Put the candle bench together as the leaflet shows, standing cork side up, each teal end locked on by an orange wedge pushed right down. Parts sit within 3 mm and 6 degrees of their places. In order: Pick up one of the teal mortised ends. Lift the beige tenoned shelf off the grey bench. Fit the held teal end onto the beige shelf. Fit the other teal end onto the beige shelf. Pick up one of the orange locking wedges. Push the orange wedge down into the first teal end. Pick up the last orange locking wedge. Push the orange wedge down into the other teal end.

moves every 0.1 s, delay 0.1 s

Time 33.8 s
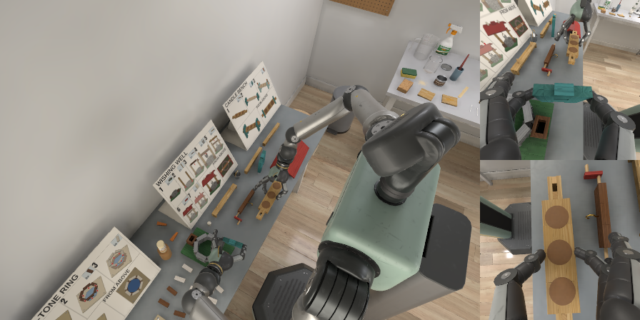C553 R541803431475587457413500550043t500468644i523581644m500529646r477581644e617691471 L495787366537550578592493460074t500550645i523422645m500458643r477422645e518733257

R476477468e483502500
R475477468e480502499
R476479469500501500500e478503498 L500500499
R477481472 L500500499
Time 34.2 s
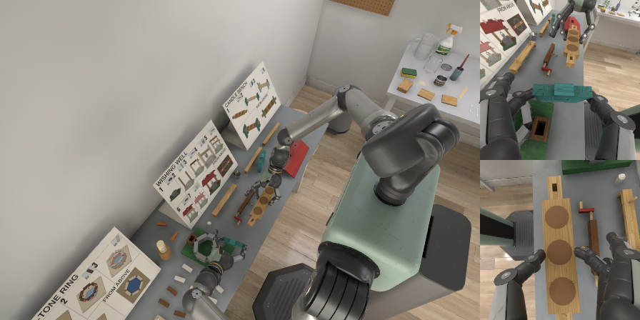C553 R530793418475587457413500550043t500468644i523579645m500529646r477579644e610691471 L495788366537550578591494460074t500550645i523422645m500458643r477422645e517734258

R481484476
R485486482
R492491487
R496495493
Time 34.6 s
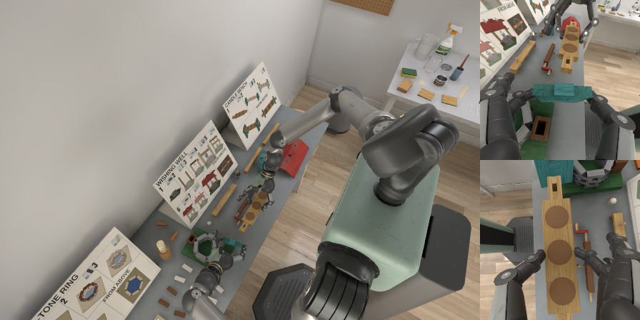C553 R522787409475587458414500551043t500468644i523579645m500529646r477579645e603692470 L494788366537550578591494460074t500550645i523422645m500458643r477422645e517734258

R499498497
R500499499
hold
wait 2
B501498499
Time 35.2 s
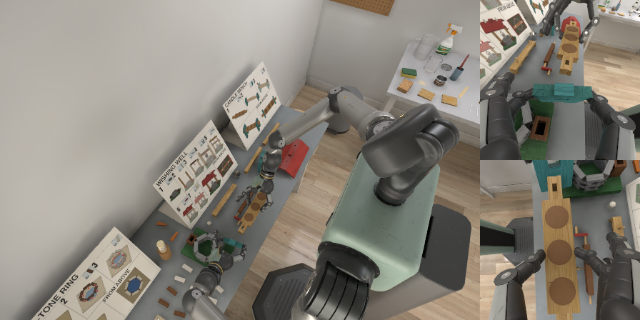C553 R521786408475587458414500551043t500468644i523579645m500529646r477579645e601692470 L495788366537551578591494460074t500550645i523422645m500458643r477422645e517734258

B502493498
B502490497
hold
hold
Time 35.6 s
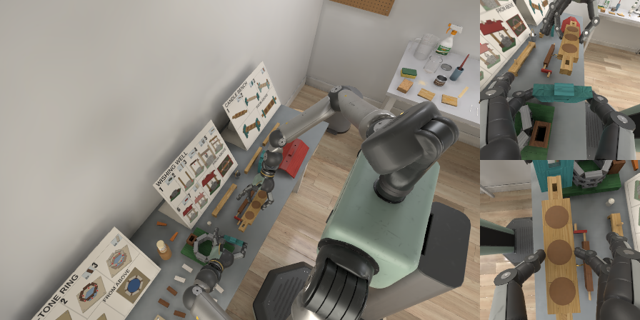C553 R523786411475587458414500551043t500468644i523579645m500529646r477579645e602692472 L495788369538550578591494460074t500550645i523422645m500458643r477422645e518734261

L501499498500500500500
hold
hold
hold
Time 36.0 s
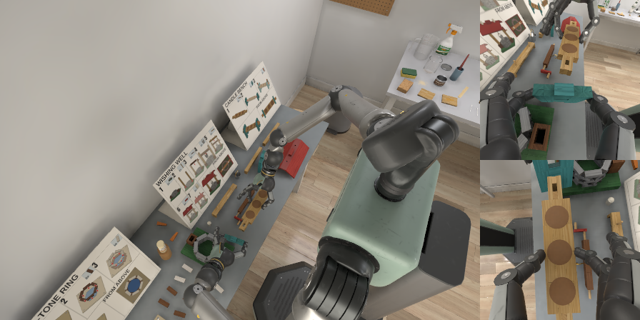C553 R523786411475587458414500551043t500468644i523579645m500529646r477579645e603692473 L496788369538551577591494460074t500550645i523422645m500458643r477422645e518734261

hold
hold
hold
hold
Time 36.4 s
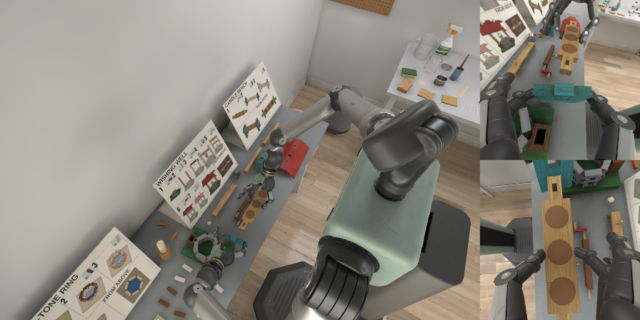C553 R523786411475587458414500551043t500468644i523579645m500529646r477579645e603692473 L496788369538551577591493460074t500550645i523422645m500458643r477422645e518734261

L503499502
L507500507
L510500512501499500500
L512500514
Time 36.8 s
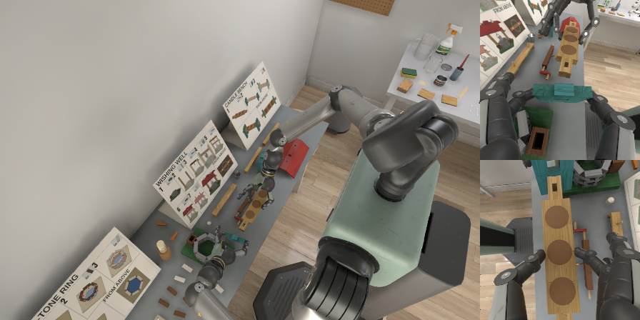C553 R523786411475587458414500551043t500468644i523579645m500529646r477579645e603692473 L497788371538550578591493460074t500550645i523422645m500458643r477422645e518735262

L510499512
L508499509
L505499506
L503499504
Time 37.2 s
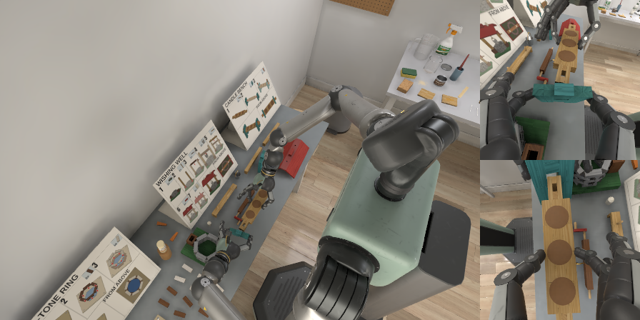C553 R523786411475587458414500551043t500468644i523579645m500529646r477579645e603692473 L501789376537550578592494460074t500550645i523422645m500458643r477422645e521737264

L501498503
L500497502
L500496501
L500496501499501501500
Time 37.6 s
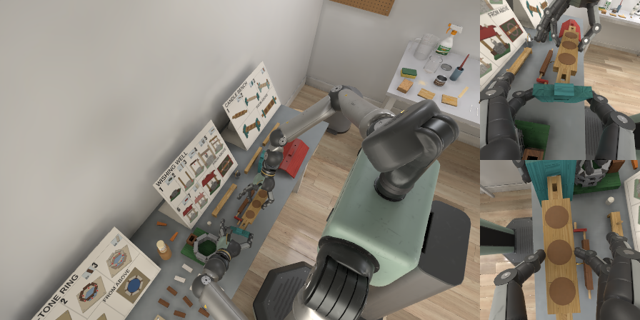C553 R523786411475587458414500551043t500468644i523579645m500529646r477579645e603692473 L502788377537550578592494460074t500550645i523422645m500458643r477422645e521737265

L500497502497502502500
L501498503496503503500
L502498503495505504500
L502497502494505505500
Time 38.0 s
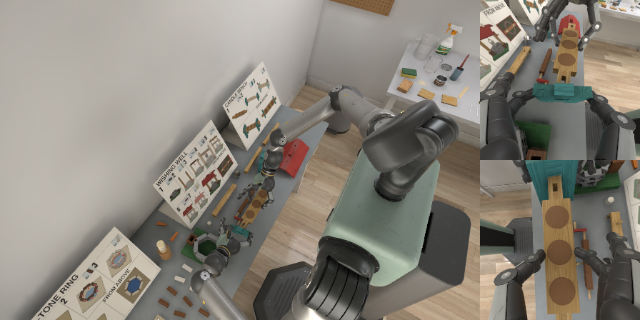C553 R523786411475587458414500551043t500468644i523579645m500529646r477579645e603692473 L502787379538555575590495457074t500550645i523422645m500458643r477422645e519737267

L502497502494505505500
L503498502494505504500
L502499503494505504500
L503499503494505504500e483494510
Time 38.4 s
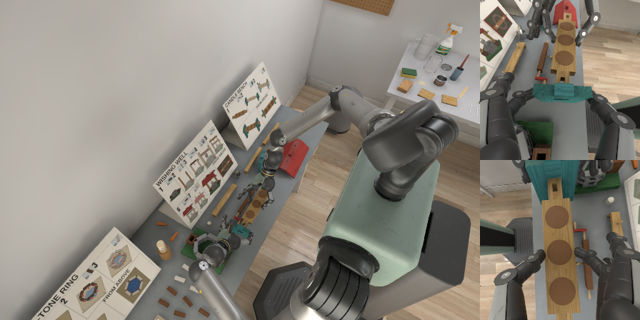C553 R523786411475587458414500551043t500468644i523579645m500529646r477579645e603692473 L502787380539564566587497451074t500550645i523422645m500458643r477422645e514735270

L502498503495504503500
L501499501496503503500e485493505
L502499500497502502500
Le491495500
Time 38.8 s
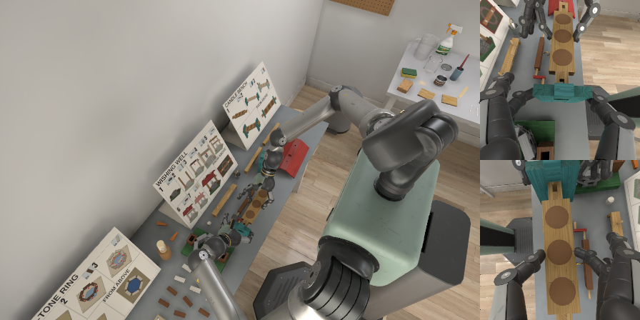C553 R523786411475587458414500551043t500468644i523579645m500529646r477579645e603692473 L503787381540570559585497447074t500550645i523422645m500458643r477422645e508733273

hold
hold
hold
L502500500
L502500502
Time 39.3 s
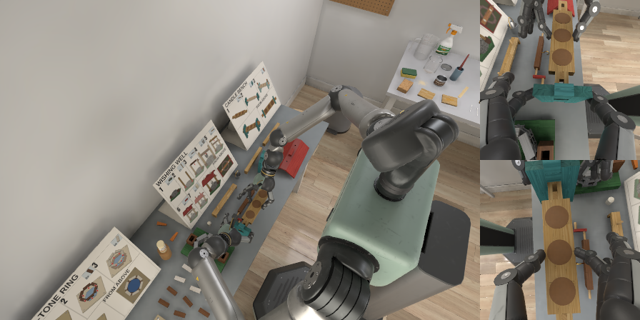C553 R523786411475587458414500551043t500468644i523579645m500529646r477579645e603692473 L503787381540571559584497446074t500550645i523422645m500458643r477422645e506732273

L503499504501500499500
L504499506
Rt500517496i500499501m500473491r500499501 L505499507
L506499508500499500500
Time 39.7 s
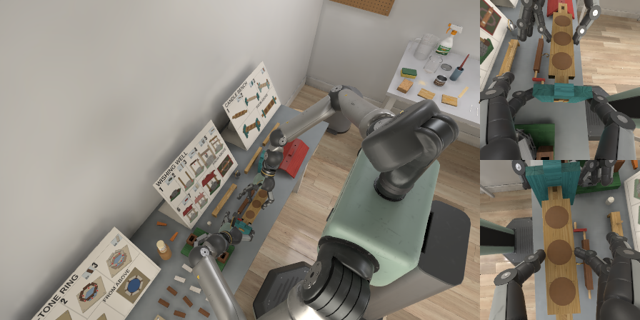C553 R523786411475587458414500551043t500468644i523579645m500529646r477579645e603692473 L504787383540570559584497446074t500550645i523422645m500458643r477422645e506732274

L505499507
L504499506
R501499498 L504499505
R502499498 L504499504
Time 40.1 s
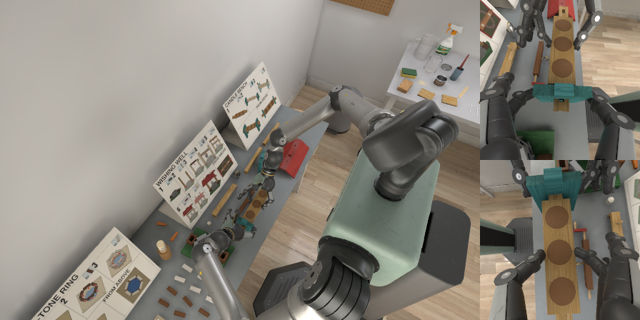C553 R523786411475587458414500551043t500468645i523578645m500529646r477578645e603692473 L506787386540570560585497447074t500550645i523422645m500458643r477422645e507733276

R504501497 L505500501500501500500
R506503496500501501500 L506502498
R505507495500501500500 L505508496502501500500
R504512495501501499500 L503514495504501499500
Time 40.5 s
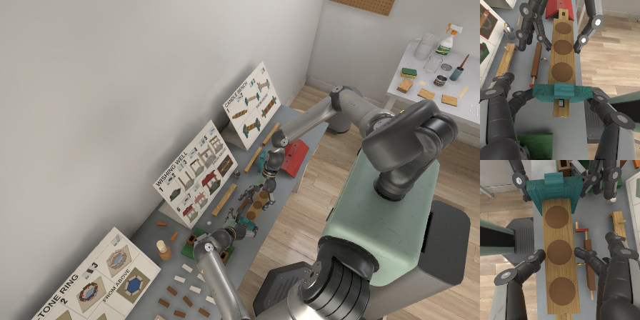C553 R524788410474587458415500552043t500468645i523578646m500529646r477578645e604693472 L508788387540570559584497446074t500550645i523422645m500458643r477422645e508734277

R501515496503500499500 L500518495505500497500
R499516496503500499500 L498519496506500497500
R499515497503500499500 L499519496505500497500
R500513497503500499500 L500517497504499498500
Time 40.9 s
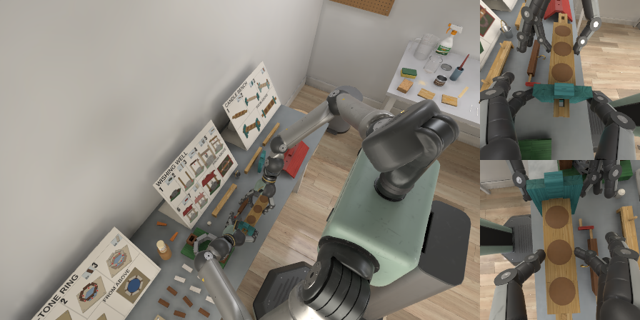C553 R524795409475589461415500552043t500468645i523578646m500529646r477578645e602696471 L508796385544563564584498445074t500550645i523422645m500458643r477422645e510735276

R500510498 L500512498
R501507498 L501509499501500500500
R501504499 L501506499
R501503500 L501504499
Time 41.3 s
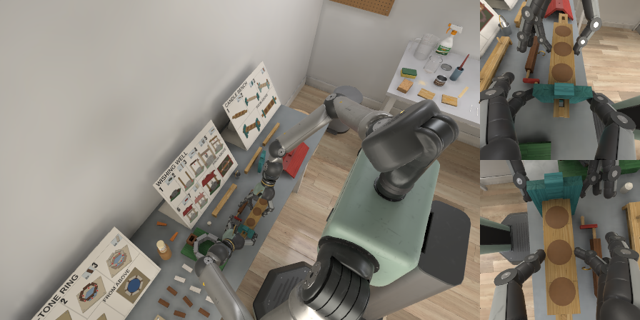C553 R524799408476590463415499552043t500468645i523578646m500529646r477578645e600699469 L508801385544561566584498445074t500550645i523422645m500458643r477422645e512736276

R500501500 L500502500
R500500499 L500502499
hold
hold
hold
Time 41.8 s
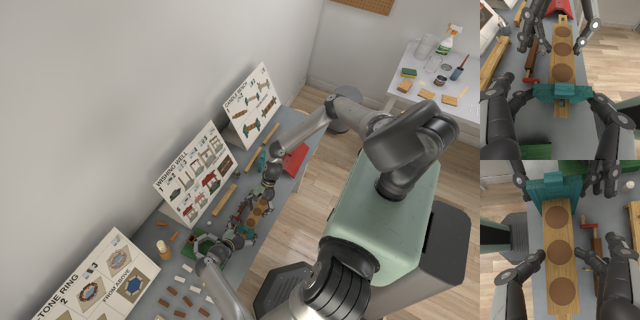C553 R524800408476590463415499552043t500468645i523578646m500529646r477578645e599699469 L508802385544561566584498445074t500550645i523422645m500458643r477422645e512736277

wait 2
R500500499t500509498m500486496
R500501499t500499500m500499500
Rm500501500
R501499499
R501499499t500499500m500501500
L501502499
R500497500t500495500i500502499m500504500r500502499
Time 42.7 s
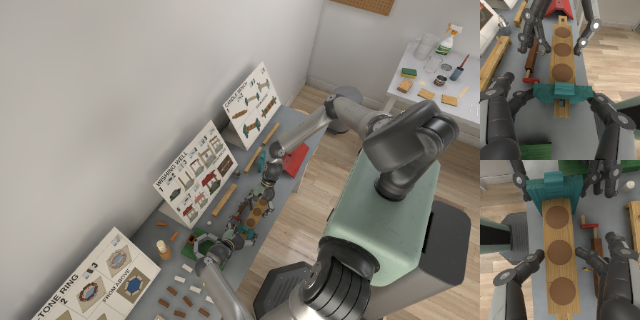C553 R524800408476590463415499552048t500466645i523578646m500532646r477578645e599700469 L508802385544561566584498445075t500550645i523422645m500458643r477422645e512736277

R501492500t500492500i500513493m500509500r500513493
R501486501t500489500i500514492m500512500r500514492
R501482501t500488500i500514492m500512500r500514492
R502478503500502500500t500487500i500512492m500511500r500512492e503487507
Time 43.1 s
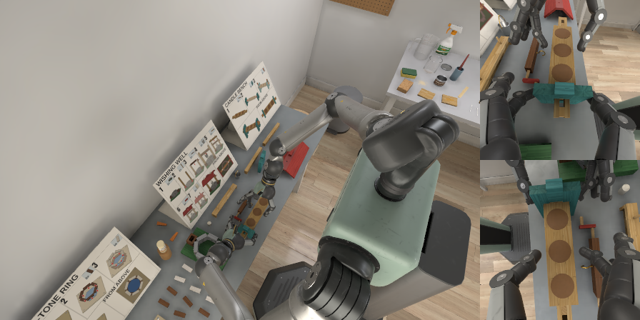C553 R524796409476590463415499552065t500458645i523589639m500541647r477589639e600698470 L508802385544561566584498445075t500550645i523422645m500458643r477422645e512736277

R503476508500505500500t500487500i500510492m500511500r500510492
R505478516500509500500t500487500m500511500
R508483523501513501500t500488500i500504496m500511500r500504496
R510490531501518502500t500492500i500506494r500503498
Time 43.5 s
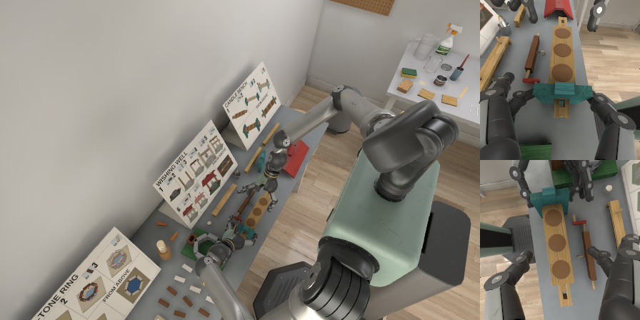C553 R526787414472590466421498561092t500444645i523597634m500554647r477598634e605692473 L508802385544561566584498445074t500550645i523422645m500458643r477422645e512736277

R511496537501522503500t500496500i500507494r500505496
R512498541502524503500
R512499541502524503500i500504496r500503497
R512499541501524504500i500501499
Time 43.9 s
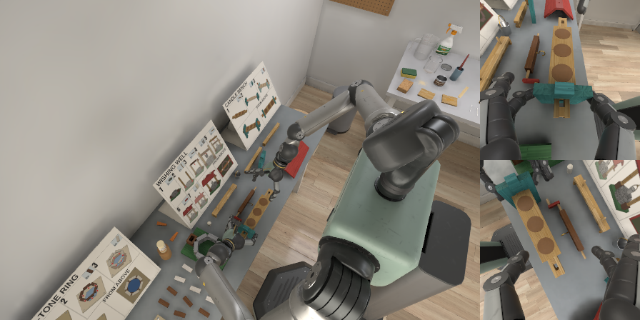C553 R531785431459589479445494583103t500439645i523603629m500560647r477601631e621687474 L508802385544561566584498445074t500550645i523422645m500458643r477422645e512736277

R512499541500525505500r500502498
R512499542499524507500r500503497
R512499542499524508500
R512499541498523509500
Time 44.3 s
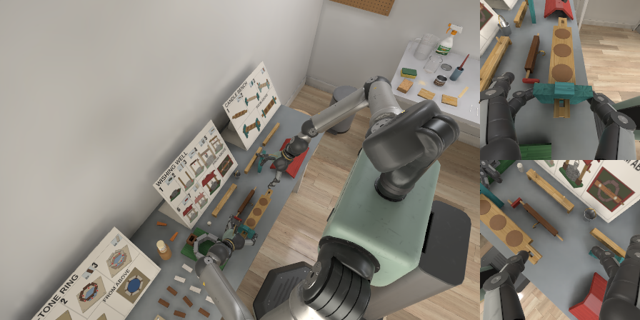C553 R536785449447585495478492597103t500439645i523603629m500560647r477600631e634682473 L508802385544561566584498445074t500550645i523422645m500458643r477422645e512736277

R512500541498523509500
R512499540498522509500
R511499538498521509500
R509499532498518508500
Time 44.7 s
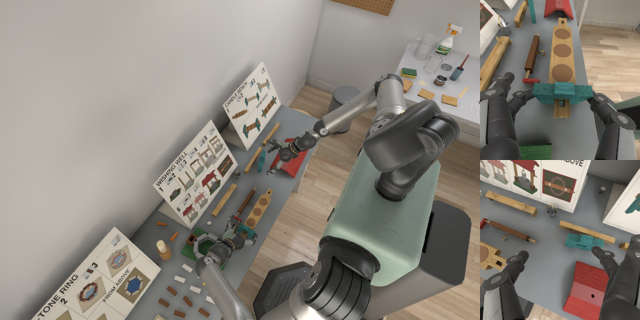C553 R541785468438578512513495599104t500439645i523603629m500560647r477600631e643678472 L508802385544561566584498445074t500550645i523422645m500458643r477422645e512736277

R507500525498515507500e501498500
R505499517499510505500
R503499510500506503500
R502500503500503501500
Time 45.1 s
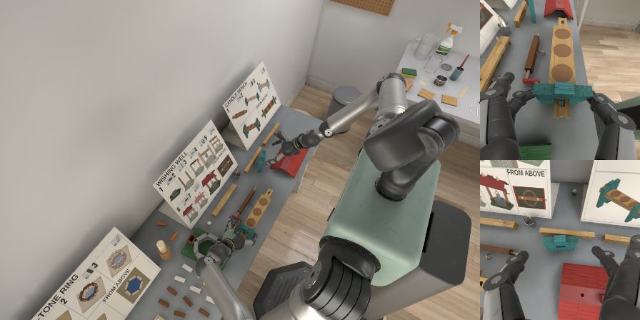C553 R544785478435572522532500595104t500439645i523603629m500560647r477600631e644677471 L508802385544561566584498445074t500550645i523422645m500458643r477422645e512736277

hold
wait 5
R500499498
hold
R499499498
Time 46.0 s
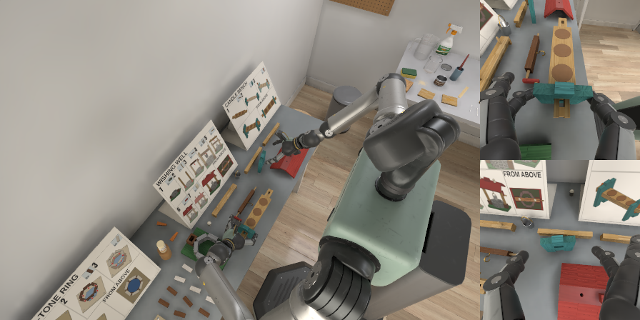C553 R544785478435572523534500594104t500439645i523603629m500560647r477600631e645677471 L508802385544561566584498445074t500550645i523422645m500458643r477422645e512736277

hold
hold
R498502499
R496507499
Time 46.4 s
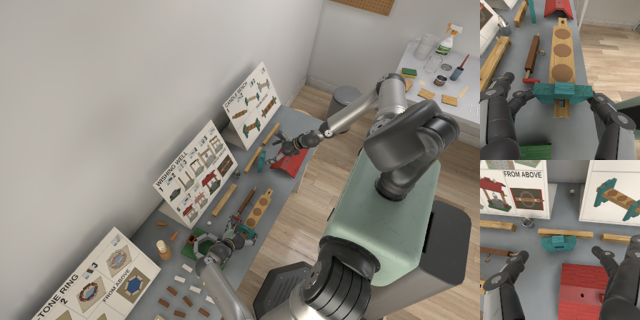C553 R544785478435572523534500594104t500439645i523603629m500560647r477600631e644677471 L508802385544561566584498445074t500550645i523422645m500458643r477422645e512736277

R492514499
R488519499
R486521500
R487520502
